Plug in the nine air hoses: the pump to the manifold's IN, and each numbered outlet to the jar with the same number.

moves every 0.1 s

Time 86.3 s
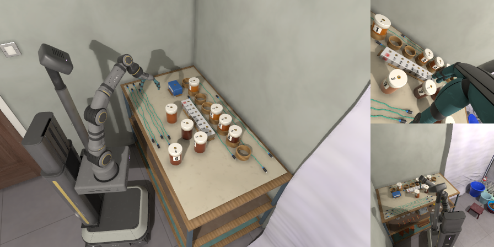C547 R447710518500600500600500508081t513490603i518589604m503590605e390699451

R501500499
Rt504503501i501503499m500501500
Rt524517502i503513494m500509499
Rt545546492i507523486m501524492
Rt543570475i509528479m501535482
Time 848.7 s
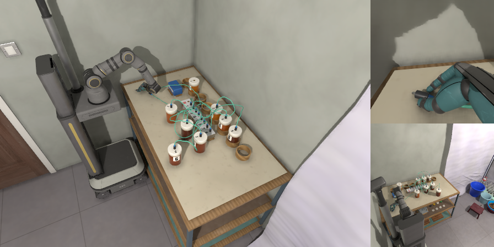C547 R408791615424565505500493600008t516526605i513556608m505537562e406697583

R497505498499499500500t497507499
Rt497507499
Rt497503499
Rt497512496i502481494m500500499
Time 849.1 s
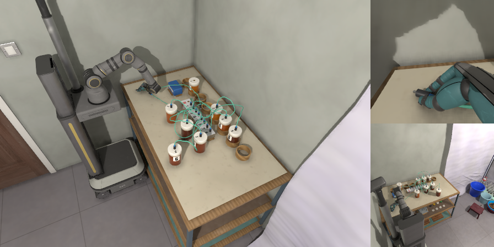C547 R408791614424565504500493600003t516529605i513552607m505537562e406698583

Rt498521491i504472488m500500497
Rt500527487i506466483
Rm500500497
Rt500525488i506466483m500500497
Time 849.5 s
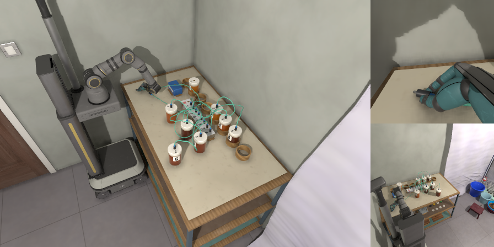C547 R408791615424565505500493600000t516531604i514551607m505537559e406698583

Rt500524489
Rm500500497
hold
hold
Rm500500498
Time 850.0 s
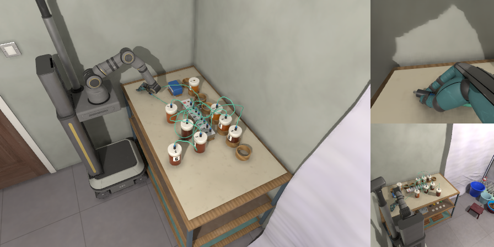C547 R408791615424565505500493600000t516531604i514551607m505537555e406698583

hold
hold
R498499498m500501498
R498492498499500499500
R499480499500500499500
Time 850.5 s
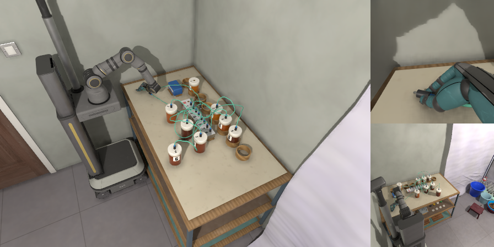C547 R407790614425566504500493600001t515531605i513550607m505538553e406697583

R502467501501500499500t501522490i506469486
R504456503502500499500t500515494i504477491
R506449503503500498500t500517493i505475490
R506445504504500498500t500521492i505474489
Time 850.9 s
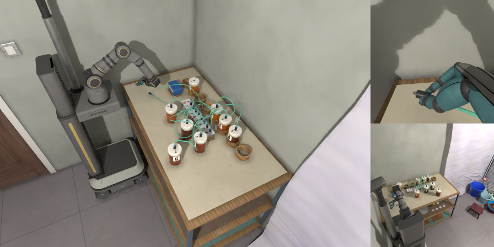C547 R409775615426567506500491600002t515529605i513549607m505538552e401687581

R506445504504501498500t501524490i505472488
R506445505504501498500t501527488i506470486
R505445505505501498500t502528487i506469485
R504445506506501498500t501527488
